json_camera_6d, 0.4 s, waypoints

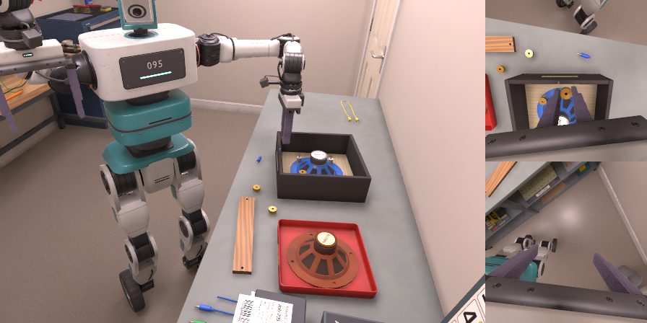R -444 -97 776, -2 83 55, -82 31 -49, 128. L 147 -82 1167, -2 84 55, -9 -55 83, 25. Base. Camera 717, 2 -83 -55
{"right": {"position": [-0.444, -0.097, 0.776], "rotation": [0.577, 0.460, -0.675, -0.817, 0.308, -0.488], "gripper": 0.128}, "left": {"position": [0.147, -0.082, 1.167], "rotation": [-0.995, 0.032, -0.091, -0.094, -0.549, 0.831], "gripper": 0.025}, "base": [0.000, 0.000, 0.000]}

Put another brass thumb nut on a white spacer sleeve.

{"right": {"position": [-0.444, -0.097, 0.776], "rotation": [0.577, 0.461, -0.675, -0.817, 0.308, -0.488], "gripper": 0.128}, "left": {"position": [0.263, -0.088, 1.184], "rotation": [-0.542, 0.458, -0.704, -0.840, -0.309, 0.446], "gripper": 0.014}, "base": [0.000, 0.000, 0.000]}
